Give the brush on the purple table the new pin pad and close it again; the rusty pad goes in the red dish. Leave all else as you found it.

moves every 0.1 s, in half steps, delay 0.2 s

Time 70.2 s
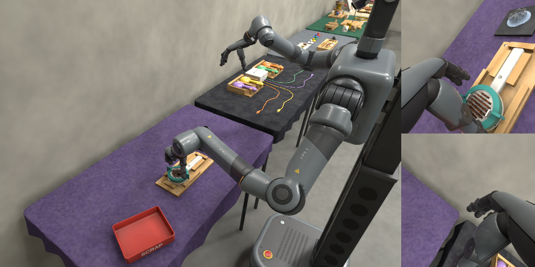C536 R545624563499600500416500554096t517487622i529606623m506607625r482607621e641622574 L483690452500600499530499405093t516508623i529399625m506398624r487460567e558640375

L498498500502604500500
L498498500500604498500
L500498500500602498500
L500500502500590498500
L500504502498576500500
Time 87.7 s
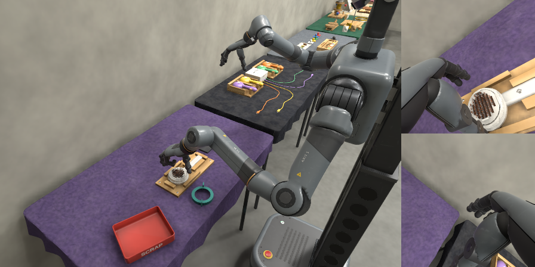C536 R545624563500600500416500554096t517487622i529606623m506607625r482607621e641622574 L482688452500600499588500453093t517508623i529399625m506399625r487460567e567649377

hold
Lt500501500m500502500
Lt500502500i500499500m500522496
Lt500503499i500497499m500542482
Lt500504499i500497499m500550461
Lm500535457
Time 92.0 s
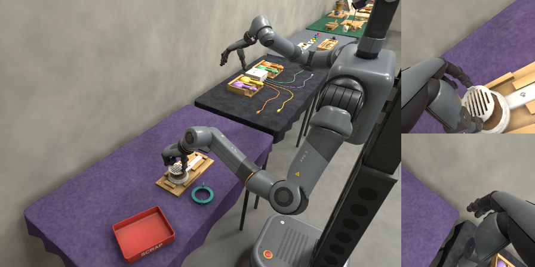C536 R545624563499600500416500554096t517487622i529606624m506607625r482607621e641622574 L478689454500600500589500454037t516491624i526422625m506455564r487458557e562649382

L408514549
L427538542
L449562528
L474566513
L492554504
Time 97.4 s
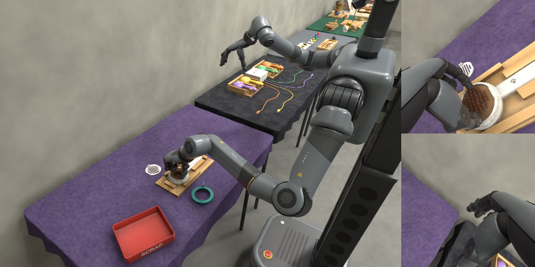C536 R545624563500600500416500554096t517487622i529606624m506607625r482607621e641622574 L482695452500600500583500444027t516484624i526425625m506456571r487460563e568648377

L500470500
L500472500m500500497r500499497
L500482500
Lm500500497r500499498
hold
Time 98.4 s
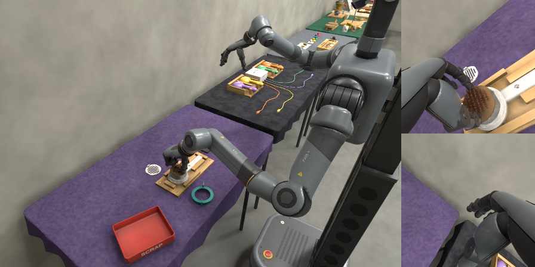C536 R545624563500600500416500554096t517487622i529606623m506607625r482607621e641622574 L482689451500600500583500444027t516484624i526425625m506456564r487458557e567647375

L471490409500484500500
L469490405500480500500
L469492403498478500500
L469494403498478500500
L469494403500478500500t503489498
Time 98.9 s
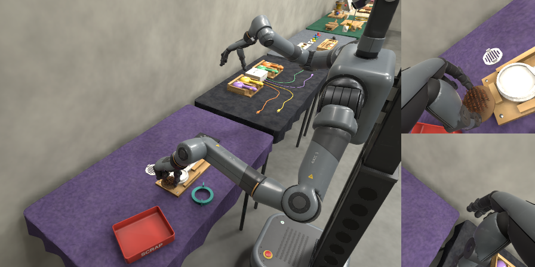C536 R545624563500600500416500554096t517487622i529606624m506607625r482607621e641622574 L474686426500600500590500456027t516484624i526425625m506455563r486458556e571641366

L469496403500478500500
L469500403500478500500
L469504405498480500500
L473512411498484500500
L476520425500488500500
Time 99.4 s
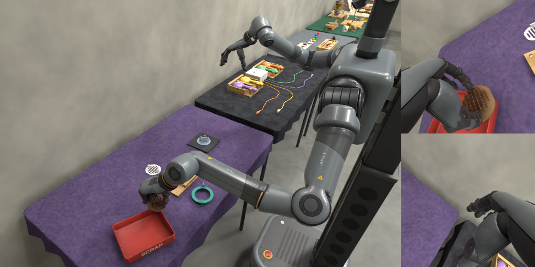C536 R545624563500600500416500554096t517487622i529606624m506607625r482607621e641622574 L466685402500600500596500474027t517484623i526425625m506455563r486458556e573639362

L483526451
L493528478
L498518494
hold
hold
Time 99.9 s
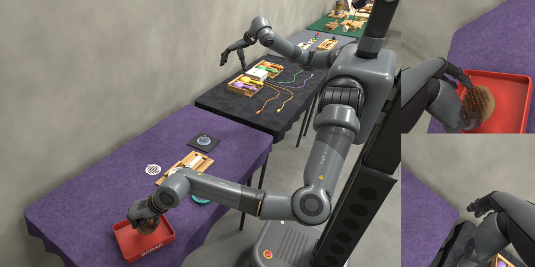C536 R545624563500600500416500554096t517487622i529606624m506607625r482607621e641622574 L461691386500600500598500482027t517484623i526425625m506455563r486458556e572638362

hold
L502512502
L502526504
L502536504
L502540502
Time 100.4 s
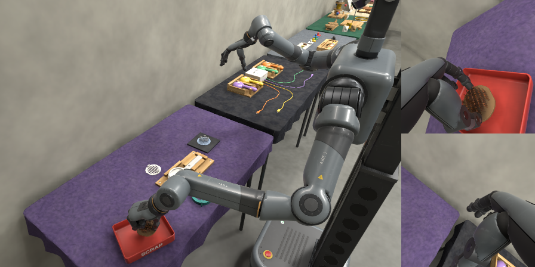C536 R545624563500600500416500554096t517487622i529606624m506607625r482607621e641622574 L461692386500600500598500482027t517484623i526425625m506455563r486458556e572639362

L502536500
L500526498
L500514500
hold
hold
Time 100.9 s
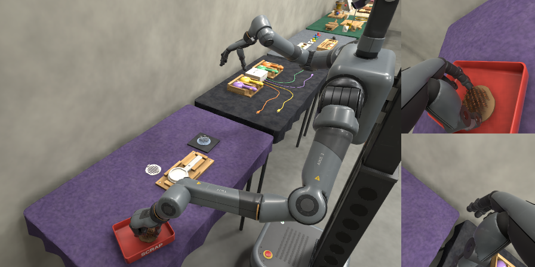C536 R545624563500600500416500554096t517487622i529606624m506607625r482607621e641622574 L461702386500600500598500482027t517484623i526425625m506455563r486458556e572641365

L500498500500498500500t501492500i499508499
Lt501497500i500503500
Lt500501500i500499500
Lt500501500i500499500
Lt500502500i500498500
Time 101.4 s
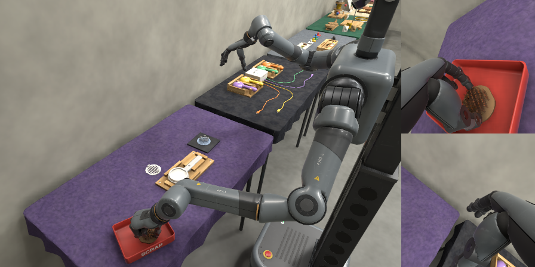C536 R545624563500600500416500554096t517487622i529606623m506607625r482607621e641622574 L461702386500600500599500483028t517484624i526425625m506455563r486458556e572642366

Lt500502500i500498500
Lt500503500i500497500
L500494500i500497500m500501503r500501502
L500478500m500501507r500501505
L502464502m500502507r500500506
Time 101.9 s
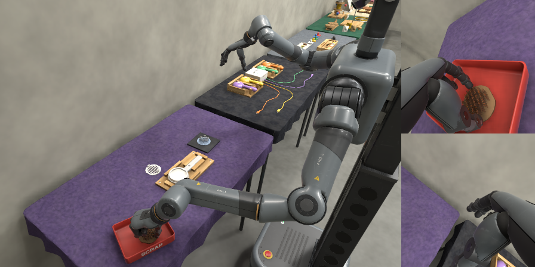C536 R545624563500600500416500554096t517487622i529606624m506607625r482607621e641622574 L461702386500600500599500483033t517488624i526421625m506455563r486458556e572642365

L504458506m500500506r500501505
L507460518m500499505r500501505
L517470545m500499504r500501504
L526478571e510508502
L533484587e510514508
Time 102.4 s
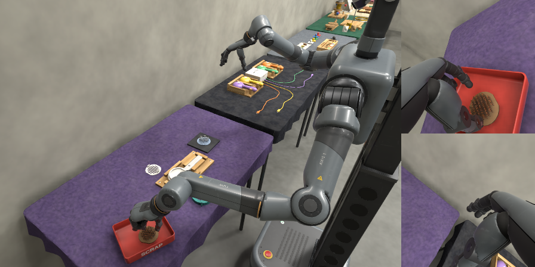C536 R545624563500600500416500554096t517487622i529606624m506607625r482607621e641622574 L462693389500600500599500483035t517489624i527419625m506456573r487459564e573640363

L535488595500498500500r500500501e507522518
L537492599500496500500e503526524
L537492599
L537494597500498500500
L535496597500496498500
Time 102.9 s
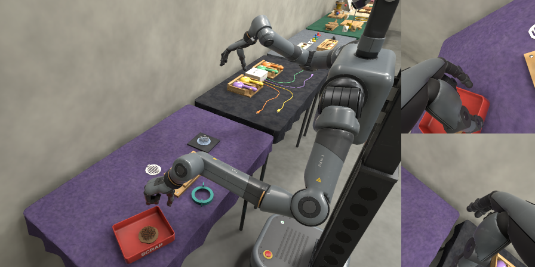C536 R545624563500600500416500554096t517487622i529606623m506607625r482607621e641622574 L470689411500600500599500485035t517489624i527419625m506456575r487459567e575645367

L535498599
L537498599500498500500
L537498597500498500500
L537498597500496500500
L537500597
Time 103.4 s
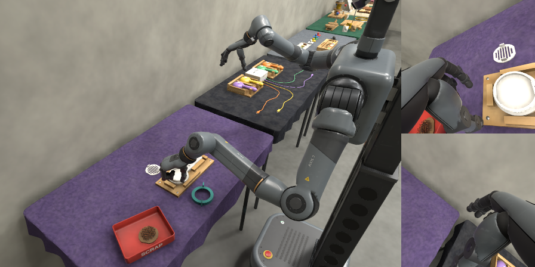C536 R545624563500600500416500554096t517487622i529606623m506607625r482607621e641622574 L480688438500600499599500488035t517489624i527419625m506456575r487459567e573652377

L537502599500498500500
L537502597500496498500e484516560
L537502597e484512562
L535502597502498500500e486510566
L537504597502496500500e490510570
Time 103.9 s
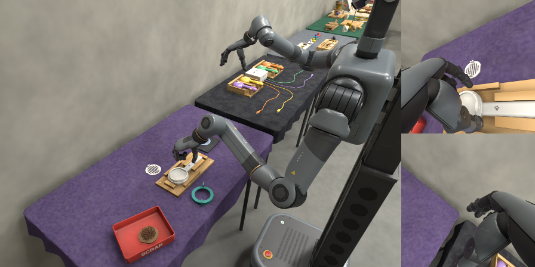C536 R545624563500600500416500554096t517487622i529606624m506607625r482607621e641622574 L491688465500600499600500491035t517489624i527419625m506456575r487459567e570658393

L537504597500496500500e490506572
L537504599500498500500
L537506599500498500500
L535510593
L533512589e488490564
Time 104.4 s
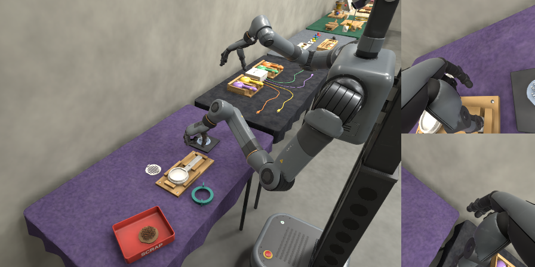C536 R545624563500600500416500554096t517487622i529606624m506607625r482607621e641622574 L501689492500600499600500494035t517489624i527419625m506456575r487459567e567660412

L528516573e477484543
L519518547e479486525
L509518522e486490510
Le492496502
L500502500
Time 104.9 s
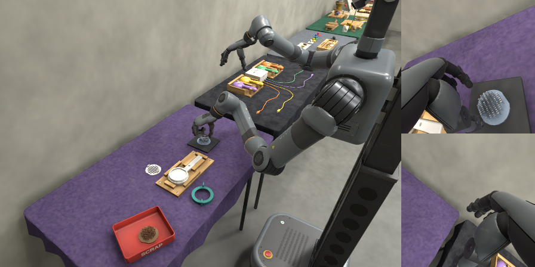C536 R545624563500600500416500554096t517487622i529606624m506607625r482607621e641622574 L509693514500600499600500495035t517489624i527419625m506456575r487459567e563657428

hold
hold
L506510506500498500500
L510520510e496496504
L508528508e492494500
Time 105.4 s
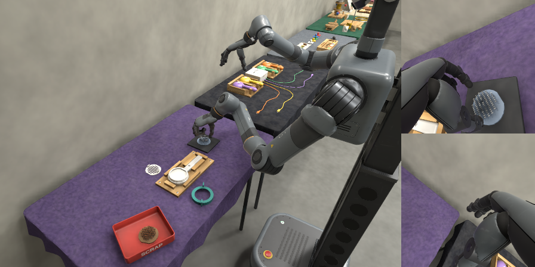C536 R545624563500600500416500554096t517487622i529606624m506607625r482607621e641622574 L510695515500600499600500495035t517489624i527419625m506456575r487459567e563657428

L500530500e490494494
L500520500e492498496
L500506500
hold
hold
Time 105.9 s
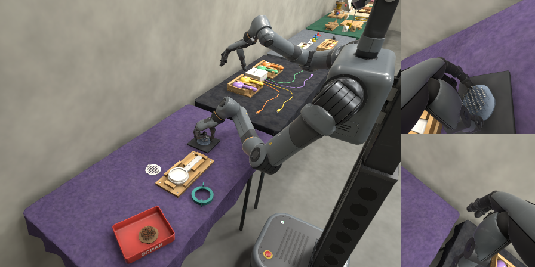C536 R545624563500600500416500554096t517487622i529606623m506607625r482607621e641622574 L510701516500600499600500496035t517489624i527419625m506456575r487459567e561656427

L500500500t500497500i500503500
Lt500495500i499505500
hold
L500500502t500496500i499505500
Lt501500500i500501500
L500500500t501496500i500505499m500500499r500500499
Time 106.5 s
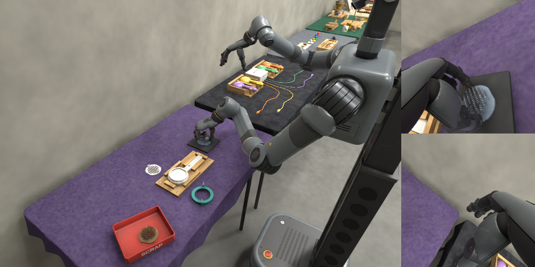C536 R545624563500600500416500554096t517487622i529606624m506607625r482607621e641622574 L510701516500600499600500496030t517486624i526423625m506456575r487459567e561656428

Lt501492499i499508498m500500497r500500497
Lt500489499i499510498
Lm500500497r500500497
L500498500t501489499i499510499m500500497r500500497
L500486500m500500497r500500497
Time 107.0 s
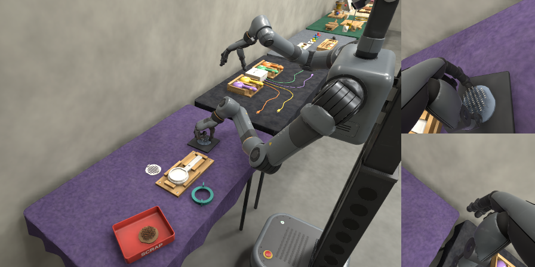C536 R545624563500600500416500554096t517487622i529606624m506607625r482607621e641622574 L510701516500600499600500496028t516485624i526425625m506456572r487459564e561656428

L500474500m500500497r500500497
L500472500
L500474498i499510498m500500497r500499497
L500484498
L500494500
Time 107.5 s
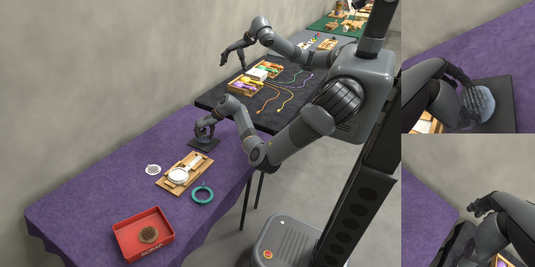C536 R545624563500600500416500554096t517487622i529606623m506607625r482607621e641622574 L510696516500600499600500496027t515484624i526425625m506456568r487459560e560655428

Lt503489499m500500497r500499498
hold
L500498498
L496484490
L491470476500502500500
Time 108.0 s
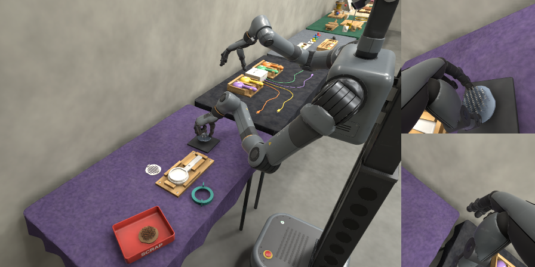C536 R545624563500600500416500554096t517487622i529606624m506607625r482607621e641622574 L510694516500600499600500496027t516485624i526426625m506456564r486458557e560655428

L478464449500510500500
L466464423500516500500e484496421
L459470407500522500500e485492403
L457480403500526500500e491488398
L457486403500526500500e497482398
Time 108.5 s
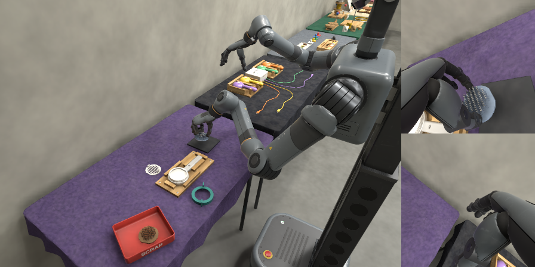C536 R545624563500600500416500554096t517487622i529606624m506607625r482607621e641622574 L505686503500600499599500487027t516485624i526426625m506456563r486458556e557654412

L457490401500526500500e503476400
L457496401500526500500e507470402
L457500401500526500500e509464406
L457504401500524500500
L457508403500524500500
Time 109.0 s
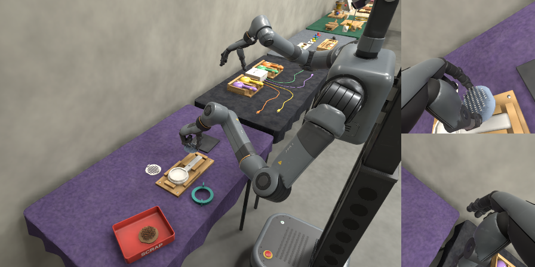C536 R545624563500600500416500554096t517487622i529606624m506607625r482607621e641622574 L494684478500600500594500465027t516485624i526426625m506456563r486458556e557649390

L463514413500518500500
L470520429500510500500
L481526457
L493528482
L498518496
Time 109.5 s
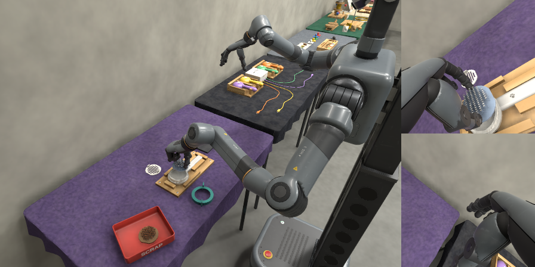C536 R545624563500600500416500554096t517487622i529606623m506607625r482607621e641622574 L483687453500600500585500448027t516485624i526426625m506456563r486458556e561639370

hold
hold
hold
L500506500500502500500
L498512502
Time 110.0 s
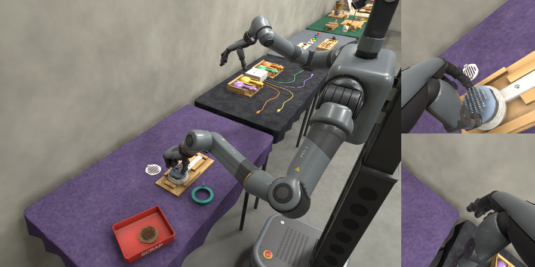C536 R545624563500600500416500554096t517487622i529606624m506607625r482607621e641622574 L482691452500600500585500448027t516485624i526426625m506456563r486458556e562640370

L498512502500502500500
L500510500500502500500
L500510500
L500510500
L500506500
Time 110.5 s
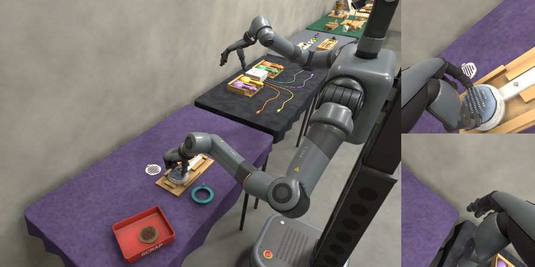C536 R545624563500600500416500554096t517487622i529606624m506607625r482607621e641622574 L482693452500600500584500446027t516485624i526426625m506456563r486458556e562640371

L500506500
L500506500
hold
hold
L500502500t501492499i499507499m500499500
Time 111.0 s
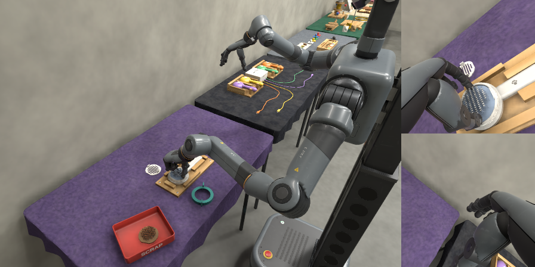C536 R545624563500600500416500554096t517487622i529606624m506607625r482607621e641622574 L482695452500600500584500446028t516485624i526426625m506456563r486458556e562641372

Lt500497500i500503500
Lt500501500i500499500m500501500
Lt500501500i500499500m500501500
Lt500502500i500498500
Lt500502500i500498500
Li500499500
L500488500t501507500i501494500m500500503r500501502
L500474500t501511500i501491500m500500506r500501505
L494466502t501507500m500501507r500501505
L486468508t500502500m500500506r500501506
L463476521500498500500m500500505r500501505
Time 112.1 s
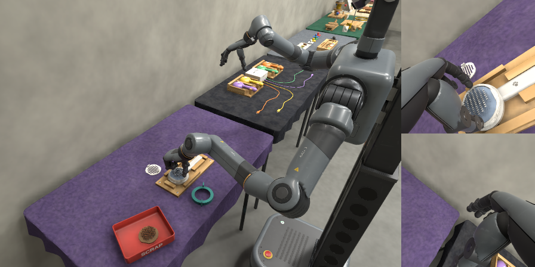C536 R545624563500600500416500554096t517487622i529606624m506607625r482607621e641622574 L482693452500600500584500446039t517492624i527418625m506456566r487458558e562640371

L439486534500496500500m500499504r500501504
L423498544500494500500r500500503
L417508545500494500500
L423520544500494500500
L433532538500494502500
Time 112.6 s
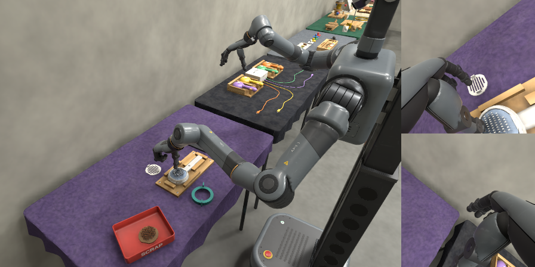C536 R545624563500600500416500554096t517487622i529606624m506607625r482607621e641622574 L467688460500600499586499449043t517494624i527414625m506456574r487460566e549640385

L453538525500496502500
L476538511
L492526504
hold
hold
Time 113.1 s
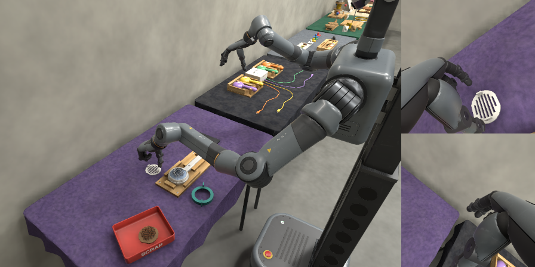C536 R545624563500600500416500554096t517487622i529606624m506607625r482607621e641622574 L454697467501600499588499452043t517494624i527414625m506456575r487460567e544641398

hold
L502514500500498500500
L502528498500496500500
L502532498
L500528498
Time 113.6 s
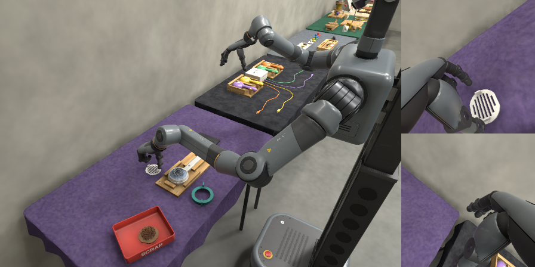C536 R545624563500600500416500554096t517487622i529606624m506607625r482607621e641622574 L454699467500600499588500453043t517494624i527414625m506456575r487460567e545642399

L500518500
hold
hold
hold
L500500502t500497500i500504500
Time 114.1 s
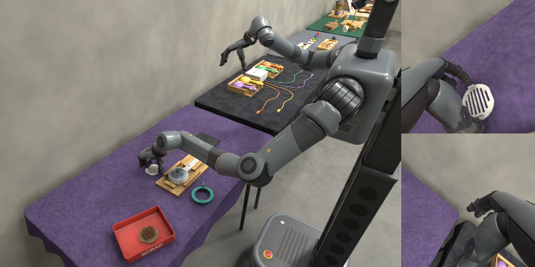C536 R545624563500600500416500554096t517487622i529606623m506607625r482607621e641622574 L454704467500600499589500454043t517494624i527414625m506456575r487460567e545643400

hold
L500500502i500504500
Lt500498500i500505500
Lt500498500
Lt500498500i500505500
Li500503500
Lt500494500i499506499m500500498r500500498
Lt500490500i499509499m500500497r500500497
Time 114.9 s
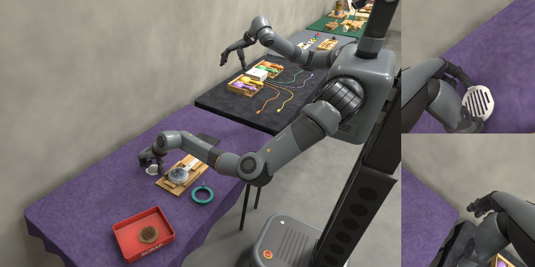C536 R545624563500600500416500554096t517487622i529606623m506607625r482607621e641622574 L454704467500600499589500454037t517492624i527420625m506456575r487460567e545643401

L500498500t501490500
L500488500t501488500i499510499m500500497r500500497
L500476500t502489499m500500497r500500497
L500470500m500500497
L500474500m500500497r500500497
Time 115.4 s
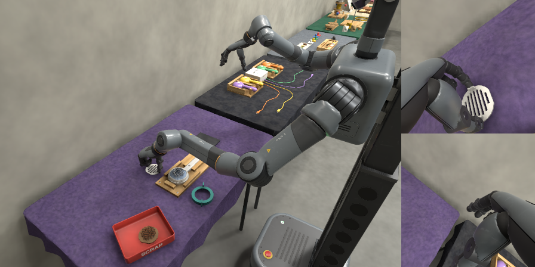C536 R545624563500600500416500554096t517487622i529606624m506607625r482607621e641622574 L454702467500600499589500454036t516490624i526421625m506456570r487459562e545642400

L500484500
Lm500500497r500500497
hold
Lm500500497r500499498
L502496500
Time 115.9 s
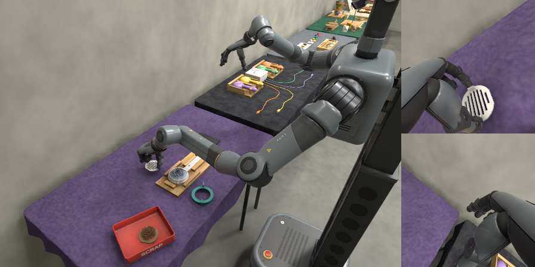C536 R545624563500600500416500554096t517487622i529606624m506607625r482607621e641622574 L454698467500600499589500454035t516490624i526421625m506456566r487459559e545642399

L506478498e496492486
L512460492i499511499m500499499r500499499e499488472
L537448479500498500500
L565444464
L585456453500498500500
